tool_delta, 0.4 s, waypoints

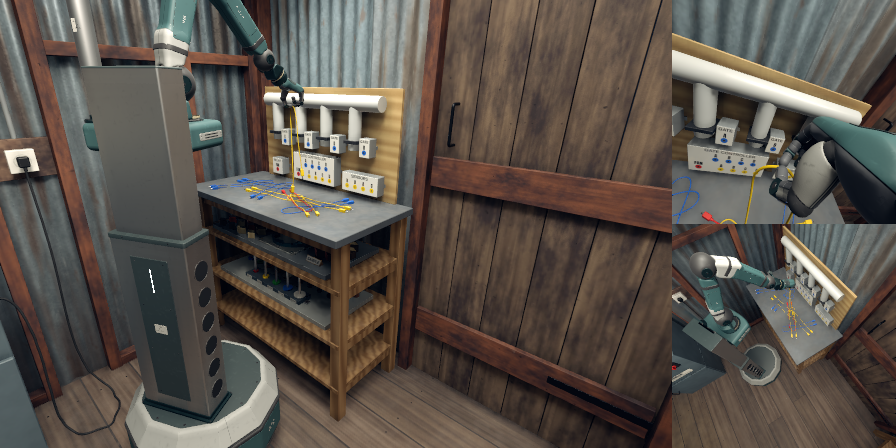R -171 87 1544, -6 92 38, 91 -11 41, 0, tips 18 35 106, 19 50 108, 6 43 69. Base. Camera 1325, 0 35 93, 100 -1 0

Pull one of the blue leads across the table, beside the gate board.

R343500448492474510501t500501500i500498498m500500500 B500500500
